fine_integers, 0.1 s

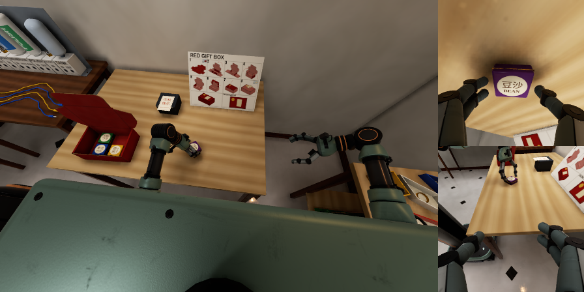R 439 -293 152, 2 81 -59, 100 -2 1, 90, tips 0 -54 146, 12 53 147, -12 53 147. L 455 191 38, 23 -29 -93, 77 64 -1, 77, tips 0 49 146, 12 -46 147, -12 -46 147. Base. Camera 116 6 738, 46 6 -89, 12 -99 0
43943,-29295,15223,-16692,-16542,-8626,8990,0,-5402,14568,1151,5310,14687,-1152,5286,14689,45546,19091,3786,11911,25257,-2354,7733,0,4861,14551,1151,-4557,14663,-1152,-4605,14657,0,0,0

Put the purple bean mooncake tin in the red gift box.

43955,-29297,15215,-16687,-16534,-8628,9038,0,-5374,14541,1151,5346,14684,-1151,5348,14660,45523,19123,2407,11915,25251,-2328,7039,0,4561,14551,1152,-4058,14663,-1151,-4105,14657,4,7,-1
